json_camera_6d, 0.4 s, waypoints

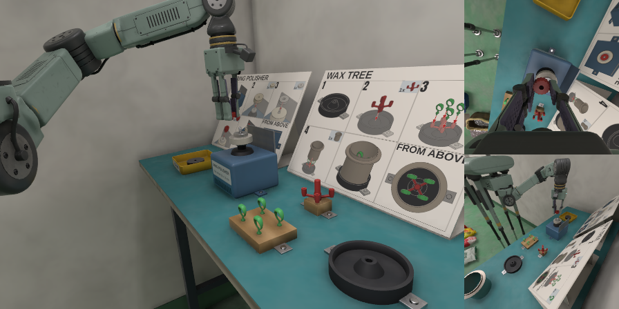R -7 -107 724, 9 96 28, 68 -26 69, 27. Camera 305, -10 -95 -29
{"arm": {"position": [-0.007, -0.107, 0.724], "rotation": [-0.732, -0.127, 0.669, 0.675, -0.265, 0.688], "gripper": 0.027}}

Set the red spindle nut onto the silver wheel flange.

{"arm": {"position": [0.017, -0.094, 0.722], "rotation": [-0.755, -0.116, 0.645, 0.648, -0.281, 0.708], "gripper": 0.001}}
